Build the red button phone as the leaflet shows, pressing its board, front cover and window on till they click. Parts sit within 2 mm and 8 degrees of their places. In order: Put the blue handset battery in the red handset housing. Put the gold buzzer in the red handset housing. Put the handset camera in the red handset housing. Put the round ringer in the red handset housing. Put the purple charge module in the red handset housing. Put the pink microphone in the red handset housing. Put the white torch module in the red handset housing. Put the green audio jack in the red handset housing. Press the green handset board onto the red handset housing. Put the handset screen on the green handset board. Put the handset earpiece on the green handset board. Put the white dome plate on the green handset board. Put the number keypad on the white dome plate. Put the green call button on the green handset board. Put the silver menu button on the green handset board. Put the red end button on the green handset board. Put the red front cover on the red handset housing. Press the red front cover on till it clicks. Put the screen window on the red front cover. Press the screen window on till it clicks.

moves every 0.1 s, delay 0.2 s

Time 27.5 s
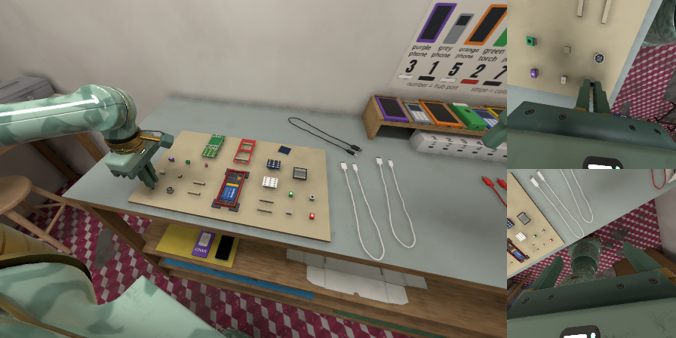C547 R584538289500600500589500454110e613497224 L433601332499600501479501402008e375540289 E528547

L547498503e529495540
L547499503e533493538
L547499503
L547500503
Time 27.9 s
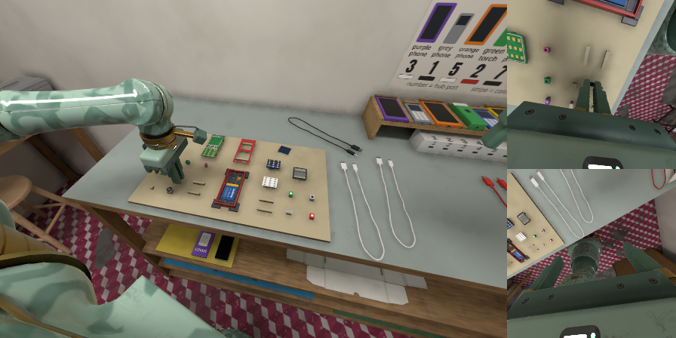C547 R584538289500600500589500454110e613497224 L452599333499600501479501402008e386539306 E528547

L546500504
L544502504
L540506503500500499500
L530508502
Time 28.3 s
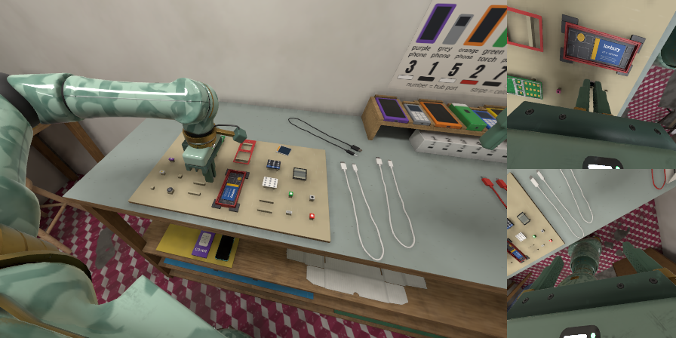C547 R584539289500600500589500454110e613497224 L473600335499600501479501402008e403537322 E528547

L519508501
L509507501
L502507500
L500504500
